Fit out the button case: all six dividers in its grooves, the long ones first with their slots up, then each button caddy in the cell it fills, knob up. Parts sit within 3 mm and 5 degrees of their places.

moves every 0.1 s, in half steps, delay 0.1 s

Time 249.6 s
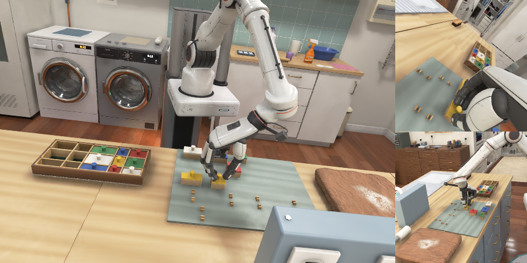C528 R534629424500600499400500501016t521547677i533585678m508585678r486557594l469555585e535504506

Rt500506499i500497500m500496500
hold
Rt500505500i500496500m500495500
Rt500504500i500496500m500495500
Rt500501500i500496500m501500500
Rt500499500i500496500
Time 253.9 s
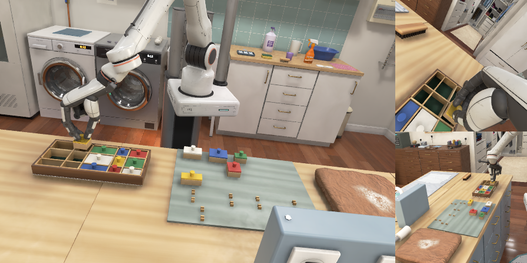C528 R419620447501600498400501497004t521554676i534580677m508579678r486561579l469559572e492491525

R504500501
hold
hold
hold
R501498503499496497500
R499500502499490497500
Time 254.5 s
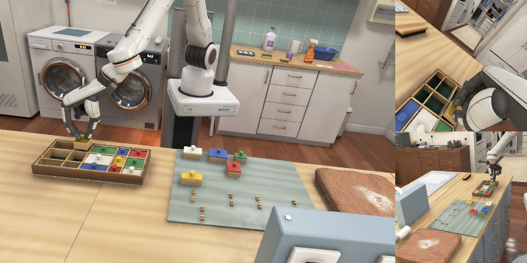C528 R420620447502600497400502496004t521554676i534580677m508579678r486561579l469559572e492491525

R499502502501490498500
R501506503501494498500
R501510503
R501510503
R499508502
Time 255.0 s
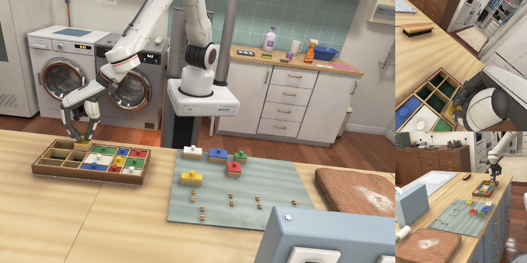C528 R420622447503600498401503490004t521554676i534580677m508579678r486561579l469559572e491492525

R500508500
R502508501
R502508501
R501508503
R501508503
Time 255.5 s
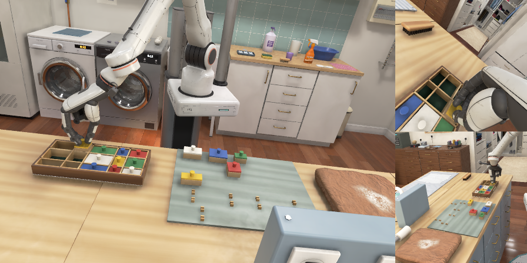C528 R420625447503600498400503491004t521554676i534580677m508579678r486561579l469559572e490492524

R501508503
R501508503
R501508503
R502508501
R500508500
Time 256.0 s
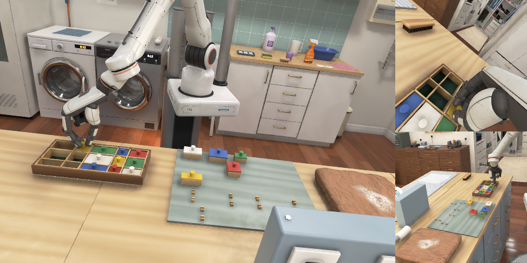C528 R420628447503600498400503491004t521554676i534580677m508579678r486561579l469559572e490493522

R500508500
R501506503
hold
R501498503
hold
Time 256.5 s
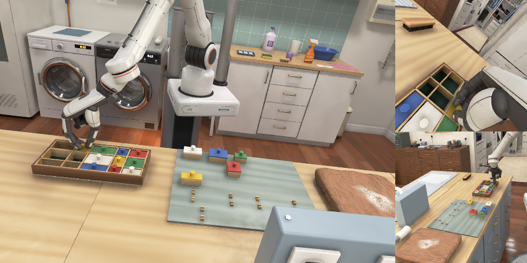C528 R420629447503600498400503491004t521554676i534580677m508579677r486561579l469559572e489494522

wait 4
Rt499513495i498494498m500494497
Rt500505498i499497499m500497499
Rt500499500i500501500m500501500
hold
Rt500499500i500502500m500502500
Rt500498500i500502500m500502500
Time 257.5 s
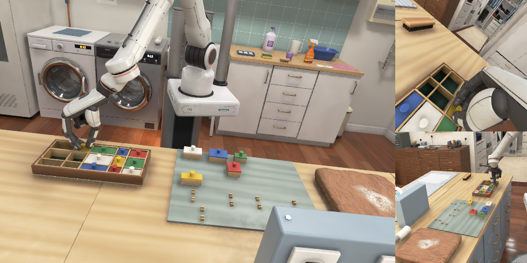C528 R420629447503600498400503491008t521552676i534582677m508581677r486561579l469559572e489494522

Rt500497500i500504500m500504500
Rt500496500
Ri500503500m500503500
Rt500496500i500501500m500501500
Ri500499500
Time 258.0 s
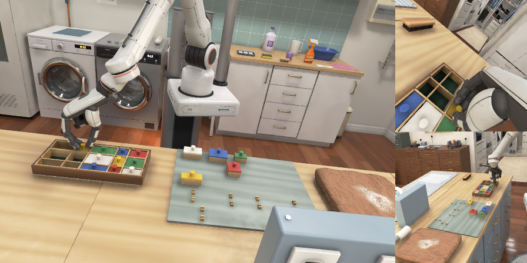C528 R419629447503600498400503491013t521551676i534586677m508585677r486561579l469559572e489494522

R504480501t500496501i500498500m500499500r501500500l499500500
R508458501i500497500
R536452500500502500500i500499500m500500501r500499502l500499502
R570462499m500501500r499499505l502498505
R595478496t500501500i500502500r499498505l502496506
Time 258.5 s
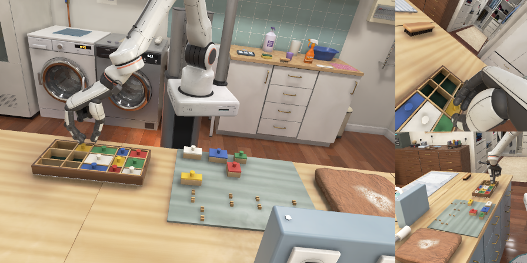C528 R430620447502600497400502492016t521547676i534584677m508585678r486560583l469557575e495490527

R606492495502502501500i500502501m501501500r500498509l501498507
R610500496r500499506
R611502497501502498500r500500505l500500504
R611500497501502498500r500500503
R610500496503502499500r500500503l501500503
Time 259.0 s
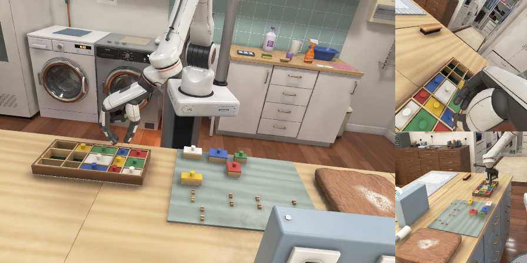C528 R460620446501600497400500494016t521548676i534586678m509585678r486558591l469555582e506487530

R610500495503502497500
R612500495501502496500r500499502l501500502
R612500495501502498500
R610502495501502498500
R610502495501502496500
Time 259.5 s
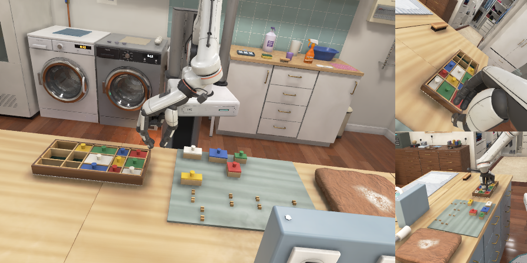C528 R490620445500600498400499497016t521548676i534586678m509585678r486557594l470555585e515487529

R610500496501502496500
R610500496501502496500
R610500495503502497500
R608500496503502499500
R610502495501502498500
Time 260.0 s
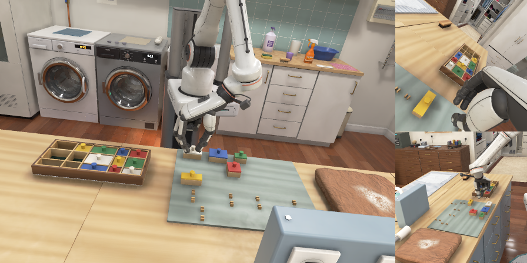C528 R520619444499600498400499499016t521548676i534586678m509585678r486557594l470555585e525489525

R608502496
R606500495501502496500
R597502496
R584506496501502498500
R560516498
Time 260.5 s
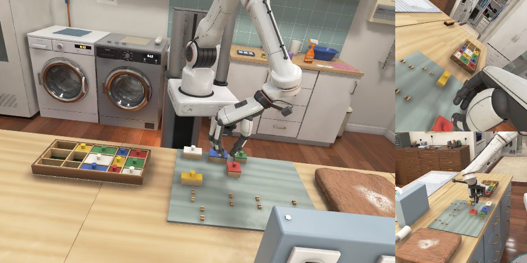C528 R546621442499600499400499501016t521548676i534586678m509585678r486557594l470555585e536495520

R539524499
R515518501
R502506501
hold
hold
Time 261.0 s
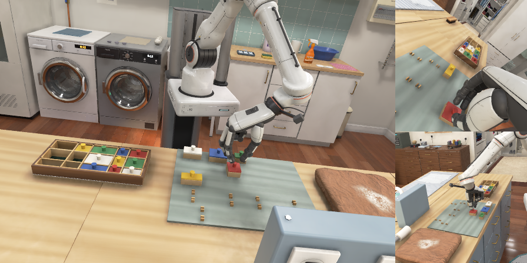C528 R549624442500600499400500501016t521548676i534586678m509585678r486557594l470555585e540497518

hold
hold
R497498503
hold
R497498503
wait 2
R497506501
R496512501
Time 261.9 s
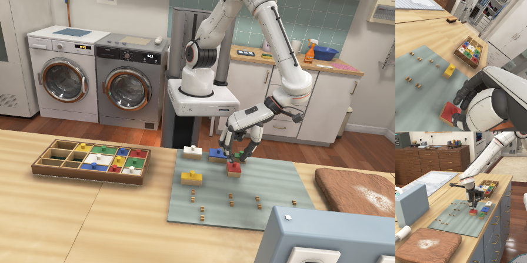C528 R549625442500600499400500501016t521548676i534586678m509585678r486557594l470555585e540497518

R497518503
R497520503
R497518501
R497512501
R499506502
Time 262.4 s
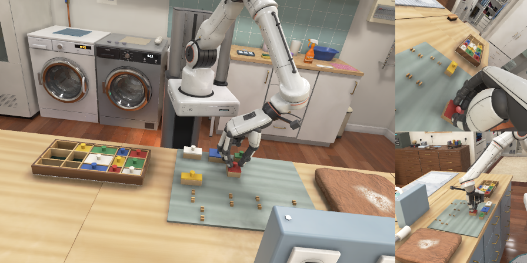C528 R549629442500600499400500501016t521548676i534585678m509585678r486557594l470555585e541499515

hold
hold
Rt500505500i500494500m500495500
hold
Ri500494500m500495500
Rt500499500i500492499m500495500
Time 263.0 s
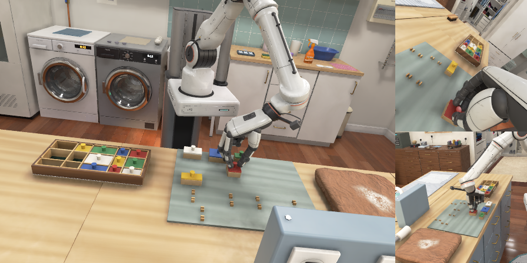C528 R549629443499600499400499501009t521551677i534581679m509581678r486557594l470555585e541499515

Ri500493499m500499500
Rt500502499i500497499m500499499
Rt501510498i499498499m499498499r500500499l500500499
Rt502516495i498495497m499494497r500500496l501500496
Rt502520494i498492497m499492497
Rm500492496r500500496l501501496
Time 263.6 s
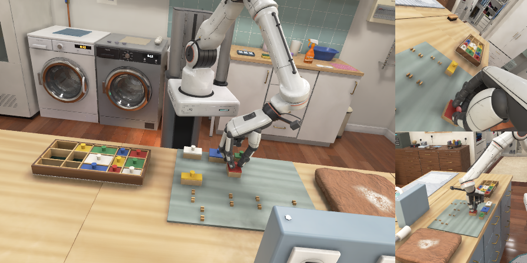C528 R549629442500600499400500501005t521552676i534578678m509579678r486557591l470555582e541499515

R497492503i498491497r500500496l501501496
R497472501r500500496
R490448499t502516495r500501496l500501497
R478430501r500501496l500501497
R453436500
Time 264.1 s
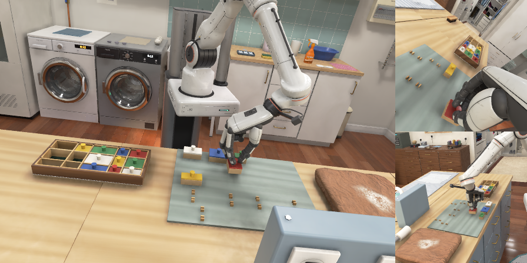C528 R547620442500600499400500501004t521553676i534578678m509578677r486558585l470557576e537495520

R420460497r499501496l500501497
R396482495
R389494497500502500500
R391498497r500502498l500501498
R391500497
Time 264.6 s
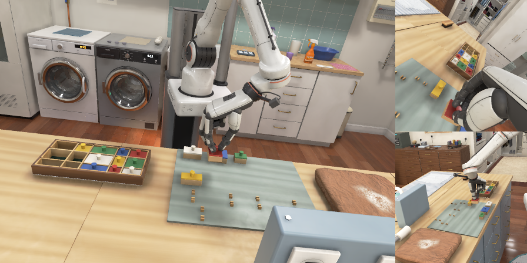C528 R521614441501600499400501501004t521553676i534578678m509578677r486559581l469559573e525490525

R389498497
R391498495r499502499
R391498495497502501500
R391500495
R391500497499502504500
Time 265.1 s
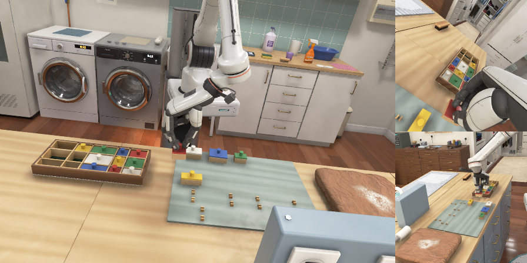C528 R491614439502600499400502502004t521553676i534578678m509578677r485561579l469559572e516488527

R393498498
R393498496
R391500495
R391500495497502501500
R391500495
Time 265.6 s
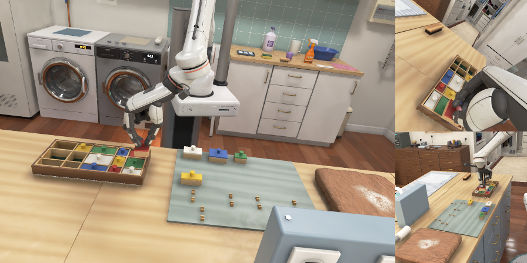C528 R461614437502600499400502503004t521553676i534578678m509578677r485561579l469559572e507489525

R393498496
R391498495499502504500
R394500494
R396500495
R408504495497502503500
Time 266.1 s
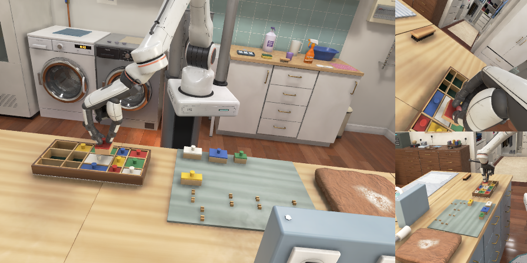C528 R435615435502600499400502504004t521553676i534578678m509578677r485561579l469559572e496493520

R425510497
R446518498
R471524498
R489522500
hold
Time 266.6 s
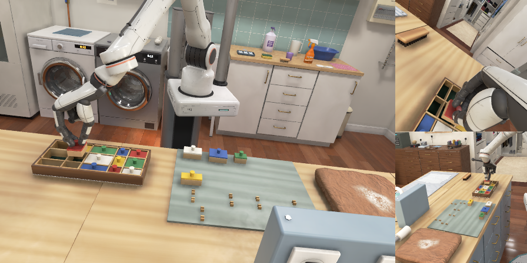C528 R419620434502600498400502505004t521553676i534578678m509578677r485561579l469559572e490497516

hold
R502498501
hold
hold
R502498501
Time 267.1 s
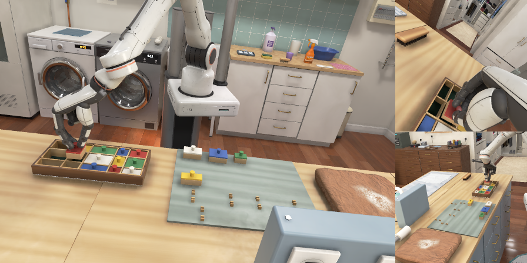C528 R419620434501600497400501505004t521553676i534578678m509578677r485561579l469559572e490497515

R504498501
hold
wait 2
R502498501
R504500501501504503500
R504504501
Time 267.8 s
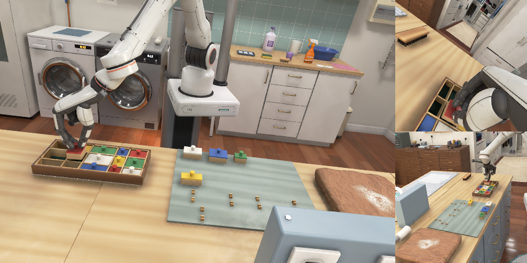C528 R420620434500600498400500506004t521553676i534578678m509578677r485561579l469559572e490497515

R502508501501502503500
R501508503
R501508503
R501508503
R501510503
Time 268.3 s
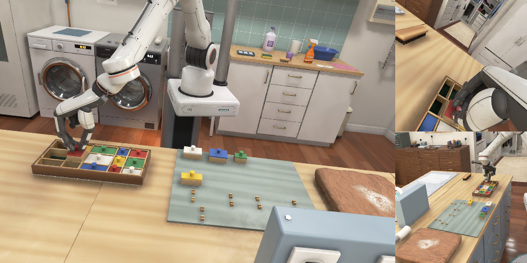C528 R420623434499600498400499507004t521553676i534578678m509578677r485561579l469559572e490498513

R501508503
R501508503
R499508502
R501508503
R501506503
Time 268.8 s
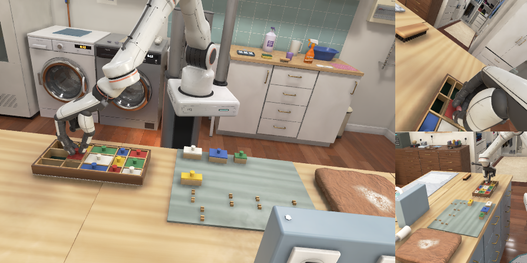C528 R419626434499600498400499507004t521553676i534578678m509578677r485561579l469559572e489499512

R501508503
R501508503
R501508503
R502508501
R502508501
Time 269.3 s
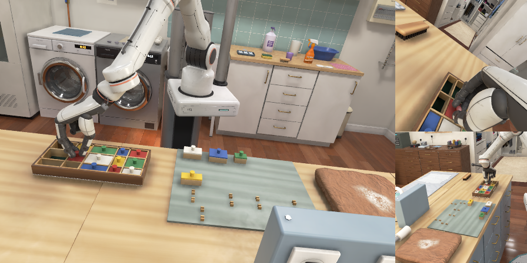C528 R420629434499600498400499507004t521553676i534578678m509578677r485561579l469559572e489500511

R501506503
R501498503
hold
hold
hold
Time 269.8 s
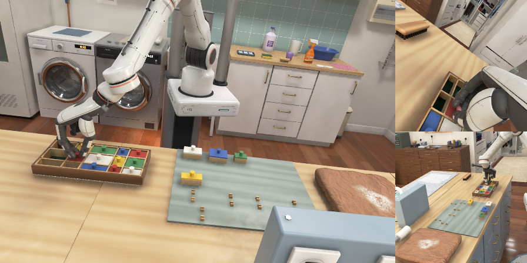C528 R420629434499600498400499507004t521553676i534578678m509579677r485561579l469559572e489501511

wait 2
Rt501514496m499494498
Rt500506498i499497499m500498499
Rt500499500i500501500m500501500
hold
Rt500498500i500502500m500501500
Rt500498500i500502500m500502500
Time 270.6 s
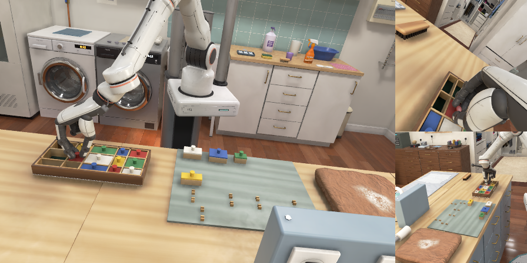C528 R420629434499600498400499507007t521552676i535580678m509580678r485561579l469559572e489501511

Rt500495500i500505500m500505500r500500501l500500501
Rt501494500i499506499m500505499r500499502l500499502
Rt501493501i499505500m500504500r500497509l501497507
Rt501493501i499502500m500501500r500498506l502496507
R502498501t500493501r500498509l501498507
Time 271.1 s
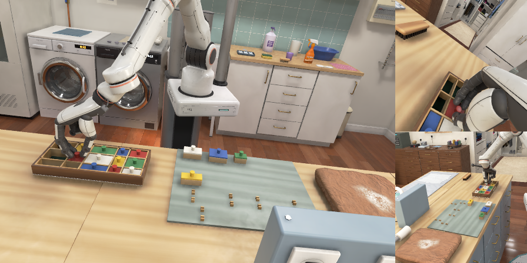C528 R419629434499600498400499507015t521549675i534586678m509586678r486559585l469557577e489501511

R504480501t500492502i500499500r500499507l501499505
R509458503r500498505l500501504
R535452508t500498501r500500503l501500503
R567464513t500504500
R593478518t500505499
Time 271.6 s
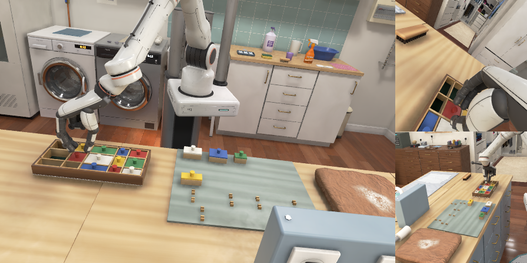C528 R425621435499600498400499507022t521542677i534586678m509586678r486557593l470556584e494495516

R605490520
R609498522501498498500
R607500521
R606500523
R609500522503498497500
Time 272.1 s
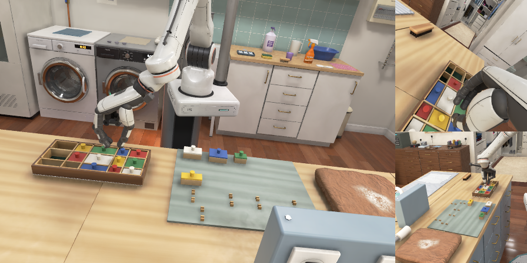C528 R456619441498600497400498506017t521547676i534586678m509586678r486557594l470555584e506490524

R607500521
R607500521501498496500
R607502521
R609500522501498496500
R607500521
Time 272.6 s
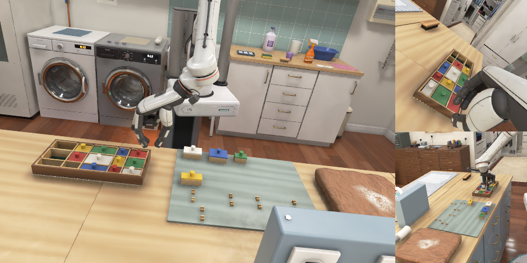C528 R482619446498600498400498505017t521547676i534586678m509586678r486557594l470555584e515487529

R605500520
R605500520501498496500
R607500521
R607500521
R608500519501498496500
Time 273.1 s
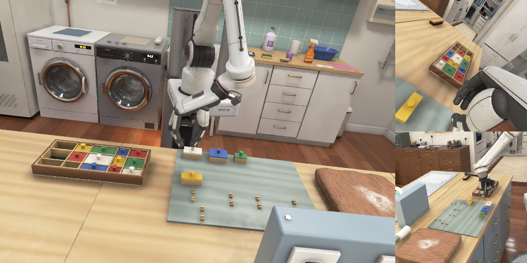C528 R514619453498600498400498503017t521547676i534586678m509586678r486557594l470555584e523487531

R608500519
R607500521503498497500
R606500519
R603502520501498496500
R595504519
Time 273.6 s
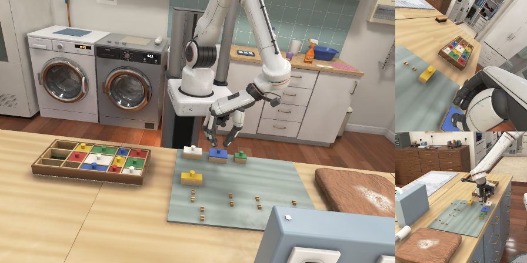C528 R541619458498600498400498502017t521547676i534586678m509586678r486557594l470555584e534490530

R581506516
R558516510
R534526506
R514520503501498496500
R504506501
